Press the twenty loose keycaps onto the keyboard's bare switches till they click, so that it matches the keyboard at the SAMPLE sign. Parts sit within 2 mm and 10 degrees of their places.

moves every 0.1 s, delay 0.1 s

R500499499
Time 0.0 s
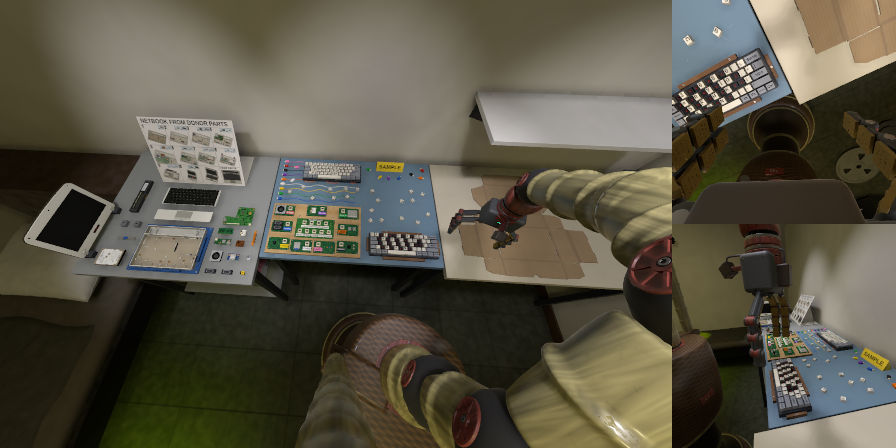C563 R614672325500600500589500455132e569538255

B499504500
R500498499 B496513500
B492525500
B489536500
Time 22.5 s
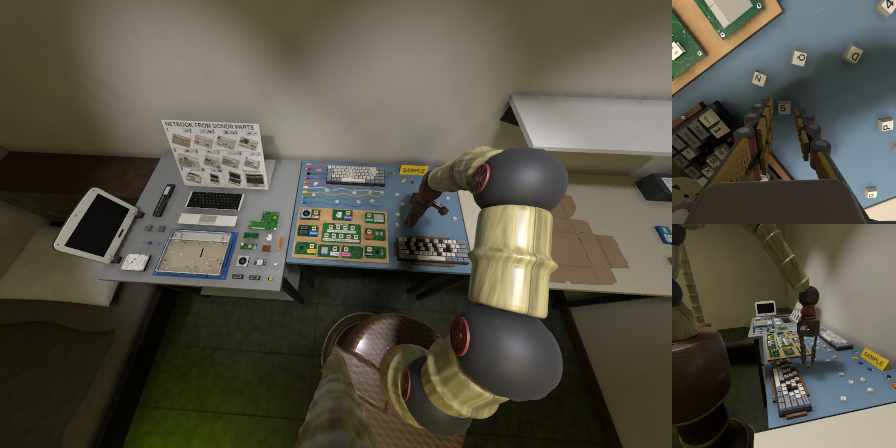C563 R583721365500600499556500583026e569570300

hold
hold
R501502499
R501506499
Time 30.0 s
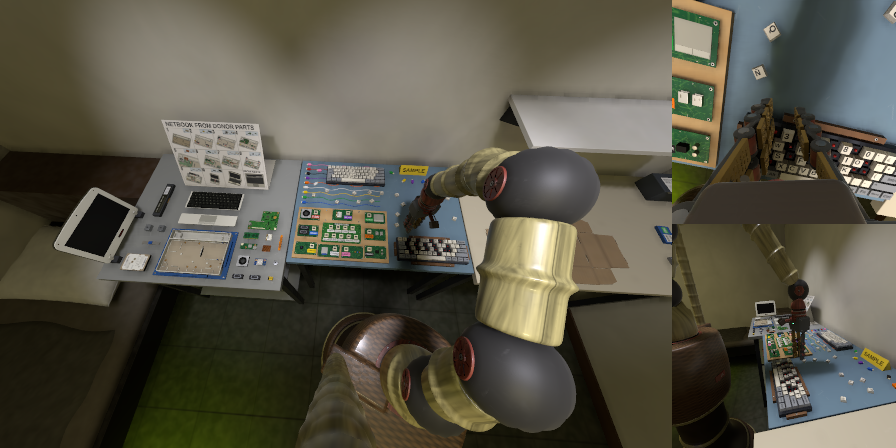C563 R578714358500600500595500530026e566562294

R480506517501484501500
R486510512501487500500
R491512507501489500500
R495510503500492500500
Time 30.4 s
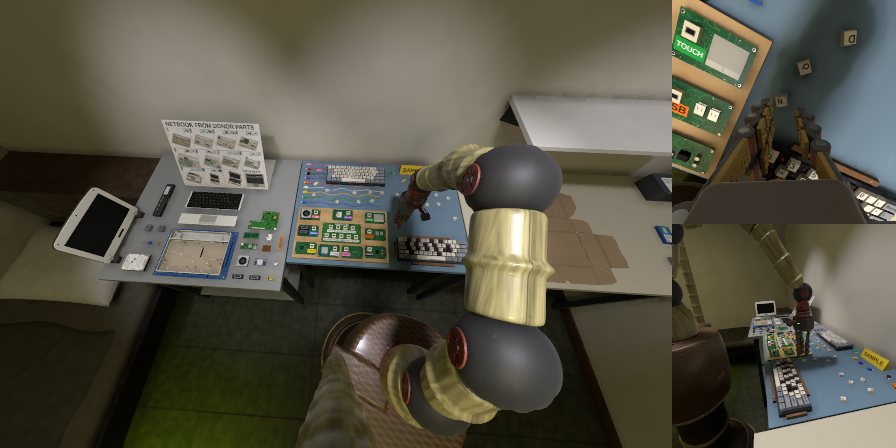C563 R571719364500600500587500549026e562567299

R498507501500495501500
hold
hold
hold
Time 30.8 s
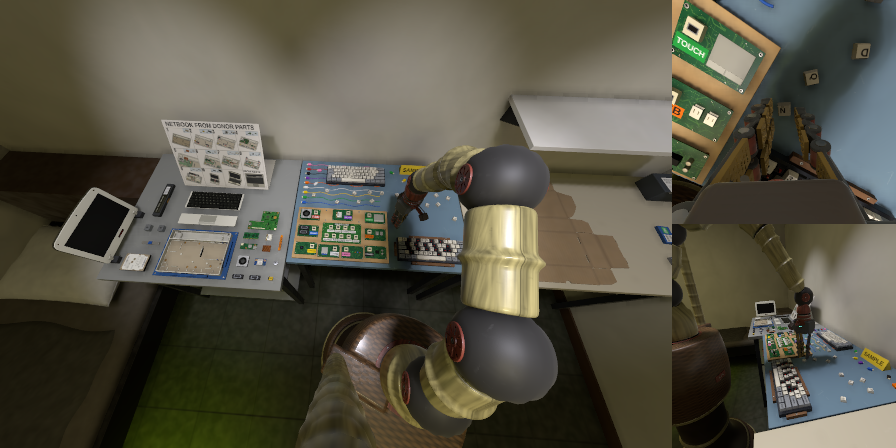C563 R571721365499600500585501553026e562568300

hold
R501502498
R501506498500499500500
R501508499
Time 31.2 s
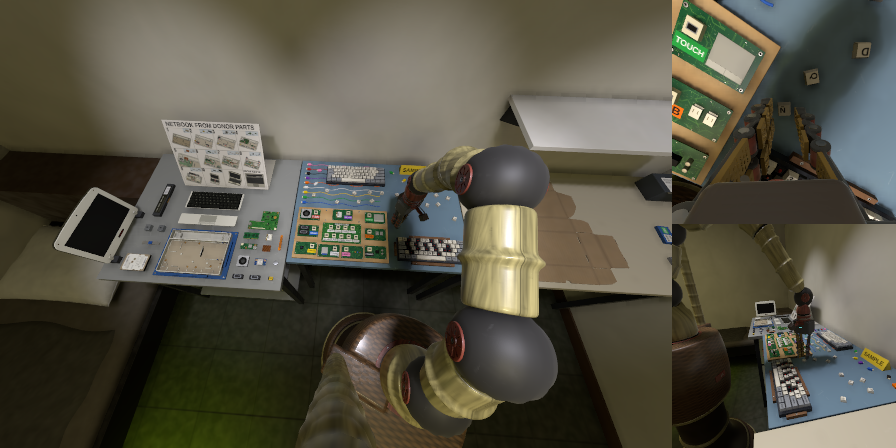C563 R571722365499600499585501553026e563569301

R500507500501500499485
R500504499
R500501498
hold
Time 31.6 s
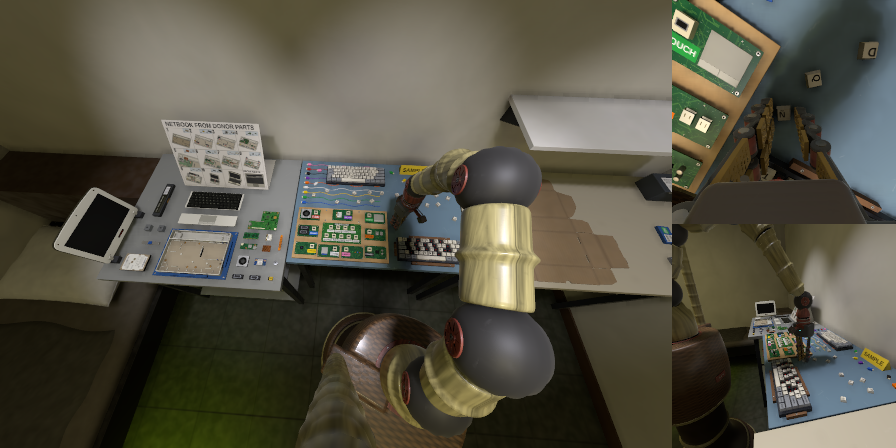C563 R571725364500600500585500553026e562571302

hold
hold
hold
hold
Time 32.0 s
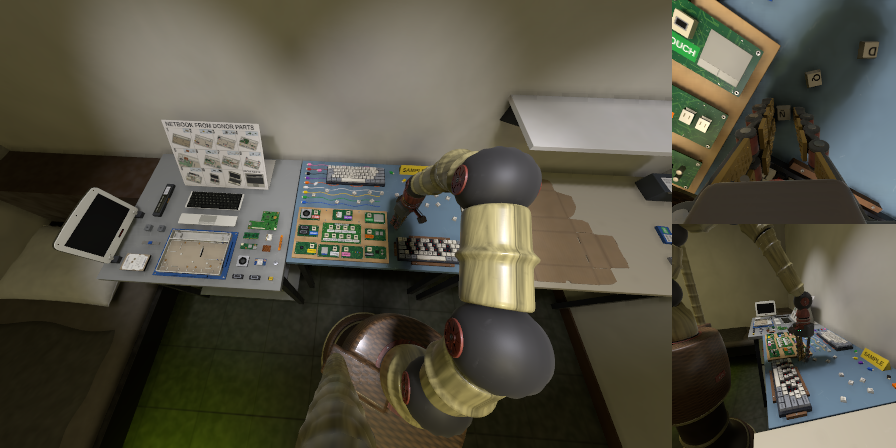C563 R571725365500600500585500553017e562571302

hold
hold
R500492499
R500486499500500501495
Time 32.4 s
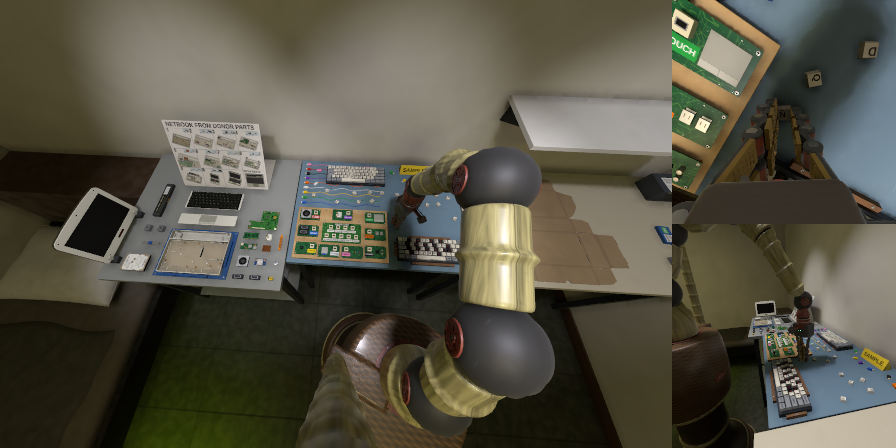C563 R571724364500600500585500553015e562570302

R501483499500501501500
R503483497500503500500
R506481495500506500500
R510478493500508500500
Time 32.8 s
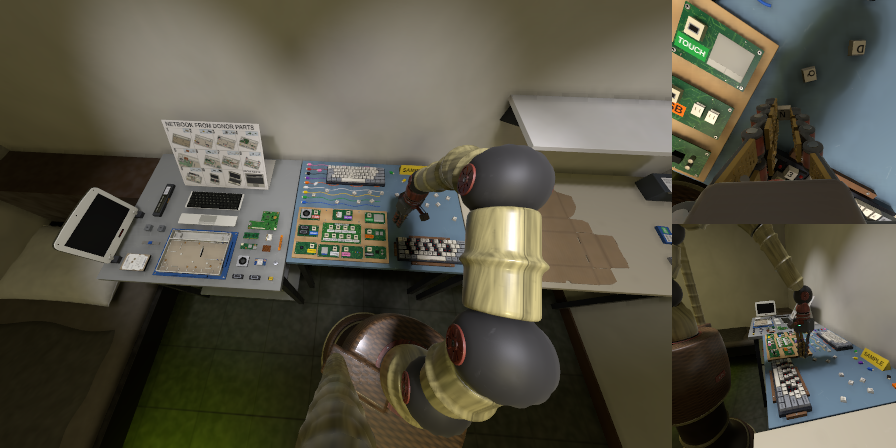C563 R572717364500600501587500549015e563566298

R517481488499510500500
R524487483499511500500
R533493478500512500500
R540496474500512500500
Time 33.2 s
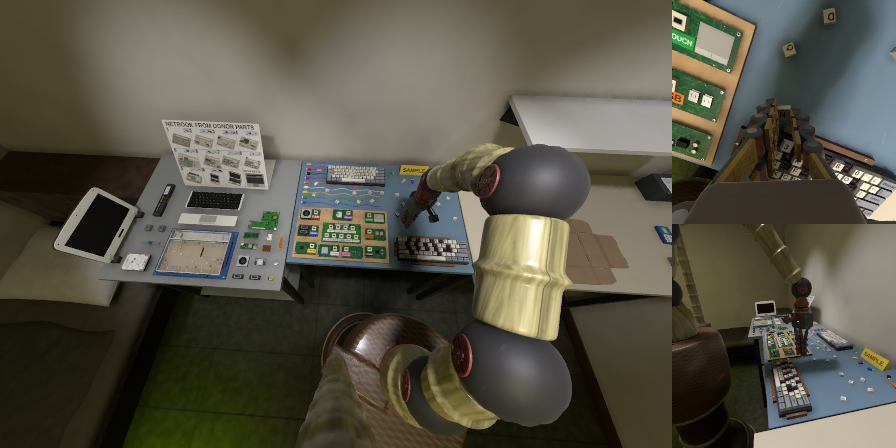C563 R582712358499600500594500534014e568561292

R545498470500512500500
R548498468500512499500
R549498467499513499500
R547499468499512499500
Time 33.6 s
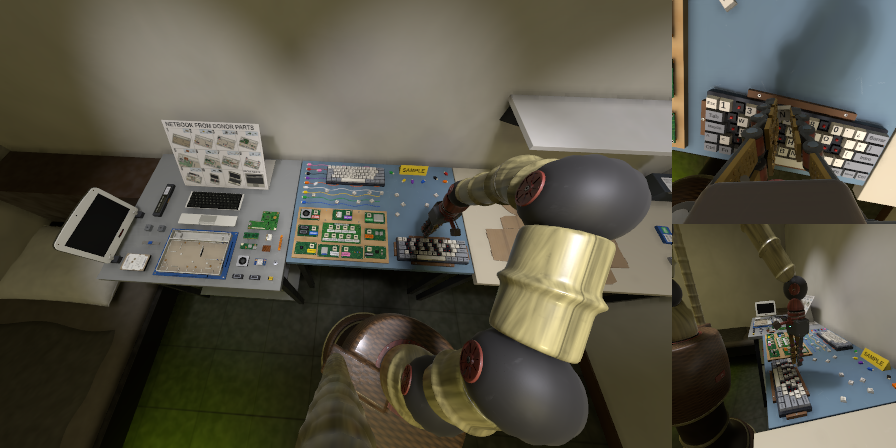C563 R602712345499600500599501516014e577559286

R543501472500511499500
R537503475500511499500
R529506480499510499500
R520508486499508499500
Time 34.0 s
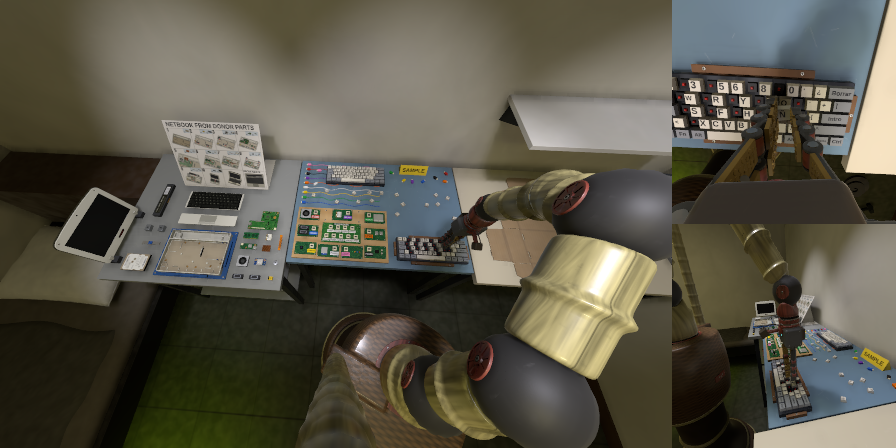C563 R617713335499600500600501500014e585559281

R512508492500506499500
R506506496500503499500
R502503498
R500500499500501500500
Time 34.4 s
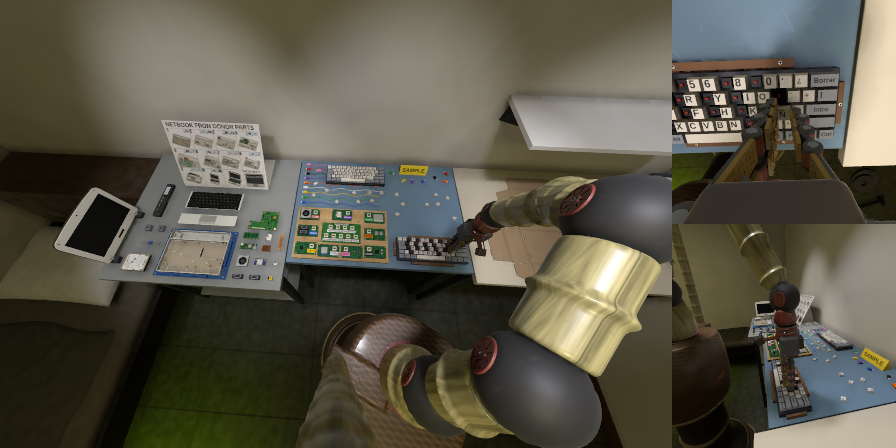C563 R621717333500600500600500495014e588561282

hold
hold
R500500499
R500502499
R500503499
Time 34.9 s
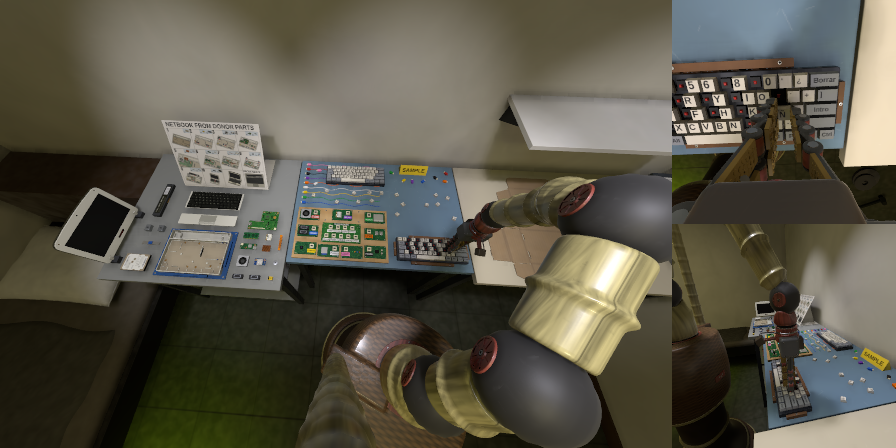C563 R621717333500600500600500494014e588562282

R500504499
R500503499
R500501499500499500510
R500499499500499500505
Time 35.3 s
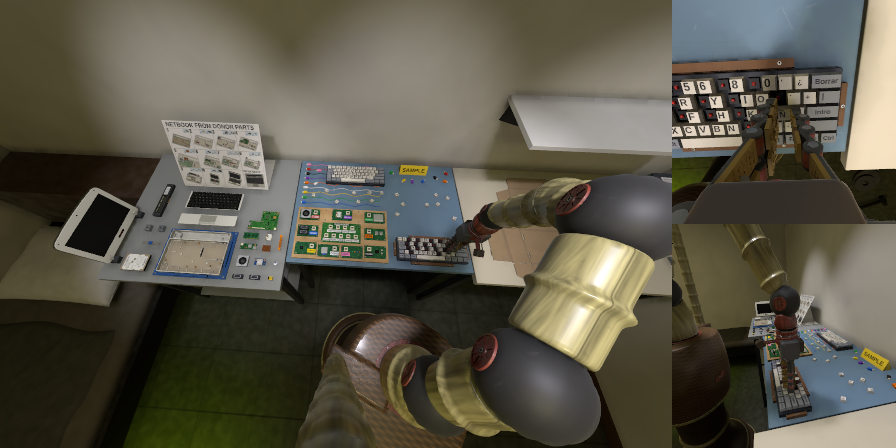C563 R621719333500600500600500494014e589563283

hold
hold
hold
hold
